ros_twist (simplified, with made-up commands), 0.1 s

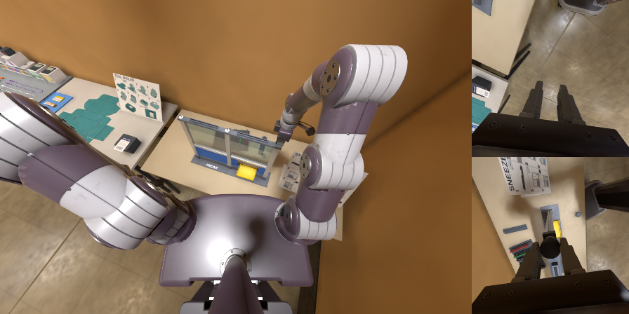R 405 -203 1226, 0 0 -100, -95 33 0, 35. L 172 383 1183, 3 22 -98, -100 -1 -4, 28. Base. Head 0 62. Camera 6 1 1827, 47 0 -88, 0 -100 0

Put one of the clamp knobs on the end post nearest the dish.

right_twist: {linear: {x: 0.000, y: 0.000, z: 0.000}, angular: {x: 0.00, y: 0.00, z: 0.00}}
right_gripper: {position: 0.025}
left_twist: {linear: {x: 0.000, y: 0.000, z: 0.000}, angular: {x: 0.00, y: 0.00, z: 0.00}}
left_gripper: {position: 0.028}
cmd_vel: {linear: {x: 0.000, y: 0.000}, angular: {z: 0.00}}
head: {pan: 0.00, tilt: 0.00}
